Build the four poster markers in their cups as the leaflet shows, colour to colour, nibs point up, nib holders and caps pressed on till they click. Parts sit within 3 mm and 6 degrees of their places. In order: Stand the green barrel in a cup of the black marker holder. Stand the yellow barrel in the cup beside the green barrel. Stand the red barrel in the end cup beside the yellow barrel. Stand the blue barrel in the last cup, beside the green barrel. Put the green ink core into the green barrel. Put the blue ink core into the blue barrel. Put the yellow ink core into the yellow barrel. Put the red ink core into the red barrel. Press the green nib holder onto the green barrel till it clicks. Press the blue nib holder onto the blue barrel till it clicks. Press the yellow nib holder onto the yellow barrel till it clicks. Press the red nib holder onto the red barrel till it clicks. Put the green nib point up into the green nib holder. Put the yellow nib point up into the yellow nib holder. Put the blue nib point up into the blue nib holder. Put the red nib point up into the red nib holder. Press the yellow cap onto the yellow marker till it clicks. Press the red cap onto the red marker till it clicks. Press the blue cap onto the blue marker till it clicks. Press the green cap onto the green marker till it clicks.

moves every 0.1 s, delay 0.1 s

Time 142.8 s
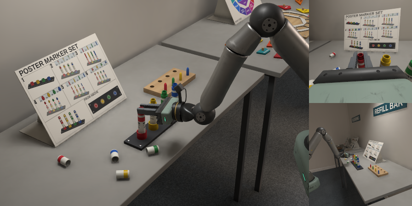C530 R482695583408513537537500593018e579608562

R501496500
R501494500
R500495500
hold
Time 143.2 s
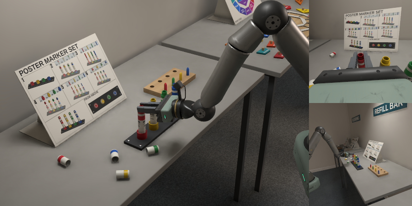C530 R482693583408516536537500593018e582606561

hold
hold
R501503500
R501505500
hold
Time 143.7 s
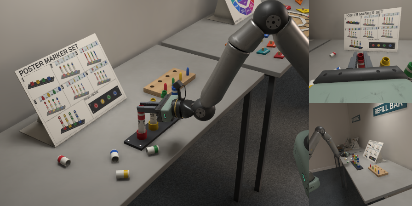C530 R482693583408516536537500593018e582606561

R500502500500500499519
hold
hold
hold
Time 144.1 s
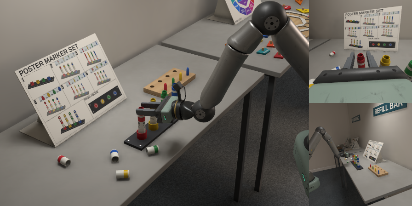C530 R482695583408517536537500593037e581606561

hold
hold
R501486501
R502472504499500498497
R505464514497500494500
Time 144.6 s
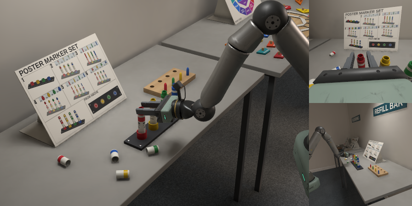C530 R482692583408517536537499593037e583605561

R508463526496501489500
R513471537494502486500
R516482544493502485500
R517492550493503485500
